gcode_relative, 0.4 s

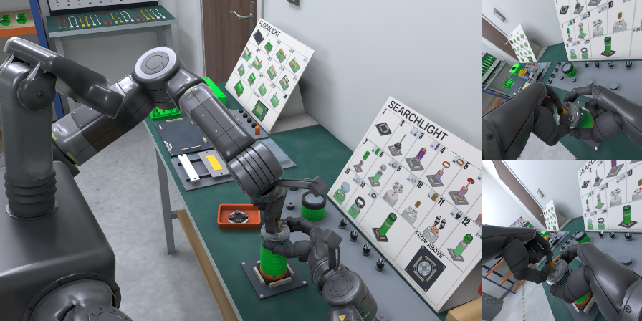R 465 -44 912, -41 88 -25, 91 42 0, 50, tips 16 15 124, 25 82 125, 7 80 125, -10 43 56, -22 41 51. L 463 -34 936, 0 1 -100, -75 -67 0, 4, tips 19 -32 107, 18 -58 107, 7 -44 64, -10 -41 57, -21 -40 52. Base. Camera 33 -611 1533, 44 72 -53, 85 -52 0

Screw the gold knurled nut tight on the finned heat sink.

T1 G91 G1 X0.0 Y0.0 Z0.0 A0.0 B0.0 C0.0 S35.6
T2 G91 G1 X0.9 Y0.0 Z-0.1 A0.0 B0.1 C-49.9 S0.0
T2 M100 (middle) 0.0 -0.2 -1.2
T2 M100 (ring) -0.9 -0.8 -0.6
